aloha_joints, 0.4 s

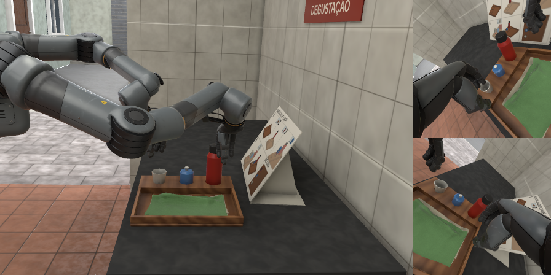R joints 46 47 -33 79 84 -69 -37, 667 -217 184, 0 1 -100, 49 87 1, 40, tips 17 19 123, 26 75 125, 6 75 125, -15 76 121. L joints 92 22 -89 86 -118 93 -59, 503 -63 183, 0 0 -100, -81 -59 0, 40, tips 17 -19 123, 26 -75 124, 6 -75 125, -15 -75 121. Torso joints 726. Base. Camera 4 -1108 577, 53 80 -29, 84 -55 4
[1.602, 0.386, -1.546, 1.506, -2.058, 1.624, -1.031, 0.41, 0.017, -0.019, 0.123, 0.026, -0.075, 0.124, 0.006, -0.075, 0.125, -0.015, -0.075, 0.121, 0.797, 0.827, -0.578, 1.379, 1.461, -1.200, -0.641, 0.41, 0.017, 0.019, 0.123, 0.026, 0.075, 0.125, 0.006, 0.075, 0.125, -0.015, 0.076, 0.121, 0.726, 0.000, 0.000, 0.000]

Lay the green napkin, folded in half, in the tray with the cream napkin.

[1.651, 0.490, -1.510, 1.595, -2.003, 1.659, -1.065, 0.42, 0.017, -0.018, 0.124, 0.026, -0.075, 0.124, 0.006, -0.075, 0.125, -0.016, -0.076, 0.121, 0.835, 0.873, -0.534, 1.380, 1.506, -1.279, -0.640, 0.41, 0.017, 0.018, 0.123, 0.026, 0.075, 0.125, 0.006, 0.075, 0.125, -0.016, 0.076, 0.121, 0.726, 0.000, 0.000, 0.000]
